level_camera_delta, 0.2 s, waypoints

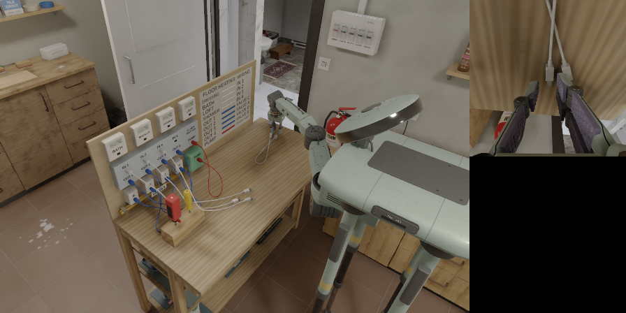R 259 1063 1618, 14 97 22, -86 0 51, 27. Base. Camera 1919, 1 62 79, 100 -1 0

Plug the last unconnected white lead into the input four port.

R513510517500501500500 B500500500
